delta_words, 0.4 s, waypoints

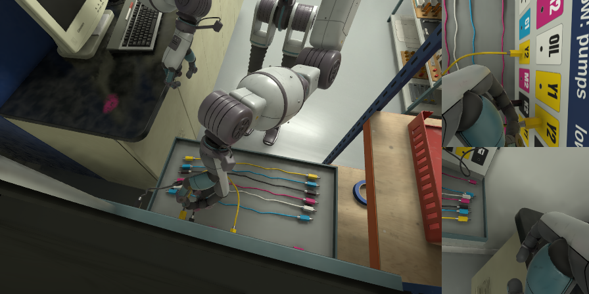R -178 573 576, -3 100 1, -70 -1 -72, 17, tips 24 32 133, 25 84 136, 9 54 93. L -130 535 122, -80 41 -45, -49 -87 9, 0, tips 24 -49 134, 28 -66 135, 9 -56 78. Base. Camera 1539, -7 88 46, 100 7 0

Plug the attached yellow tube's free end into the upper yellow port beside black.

R left 1 down 3 near 4 tipaway 0 open 1t500500500i500500500m500500500 L left 2 down 1 near 6 tipaway 0t505472481i506525482m500500499 B500500500
